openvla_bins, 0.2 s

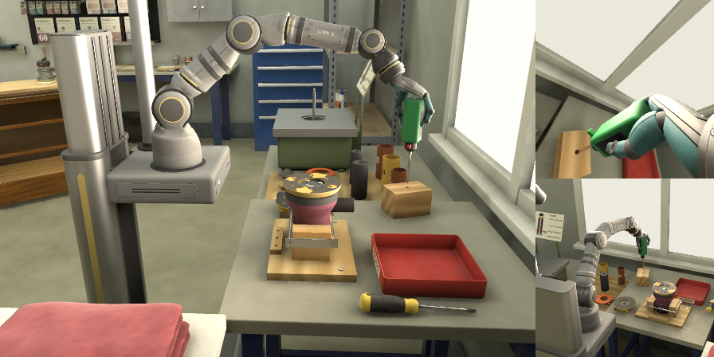R 363 -144 1176, 7 94 33, 86 11 -50, 36, tips 12 13 104, 17 62 105, 3 61 105. Base. Camera 521, -2 -94 -34

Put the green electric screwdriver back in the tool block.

129 138 132 128 130 128 66 128 128 128 128 128 128 128 128 128 128 128 128
